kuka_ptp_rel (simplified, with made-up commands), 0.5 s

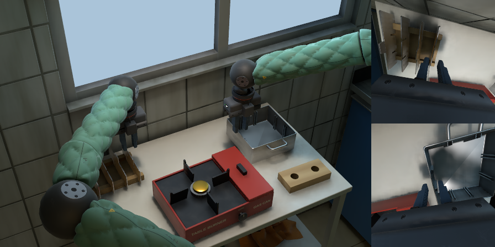R joints 117 13 -126 83 -58 66 -130, 863 39 915, 0 1 -100, 9 -100 -1, 26. L joints 111 48 -117 83 105 -81 36, 897 400 928, 0 0 -100, 9 -100 0, 22. Torso joints 538. Camera -254 630 1985, 72 -26 -64, -35 -94 -1

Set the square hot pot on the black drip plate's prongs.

L: PTP_REL {A1 -1.16, A2 0.12, A3 0.10, A4 -0.09, A5 -0.64, A6 0.86, A7 -0.06}
L: GRIP(21.9)
